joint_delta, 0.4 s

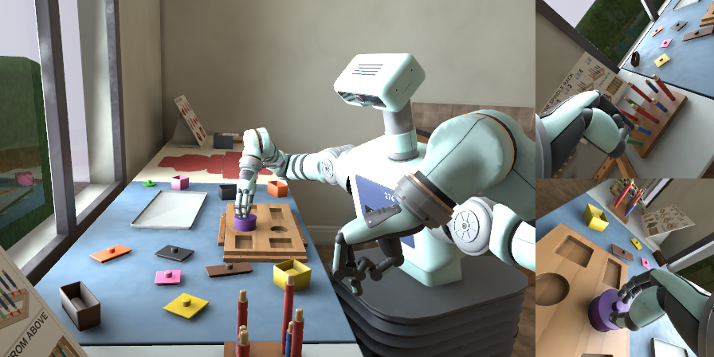R joints 11 74 29 141 122 -95 31, 386 -275 869, 0 0 -100, 68 73 -1, 25, tips 12 21 104, 20 60 105, 5 58 105. L joints 25 97 27 112 135 -96 34, 476 353 1001, 0 0 -100, -87 49 0, 0, tips 18 -37 68, 14 -41 105, 5 -37 63. Torso joints 105. Base. Camera 753 699 1247, -39 -88 -26, -92 39 5

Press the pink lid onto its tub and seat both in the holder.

R657594359463480564559508t500496500i500502500m500504500 L501501499499500501499500t500500500i499499500m500500500 B500500500
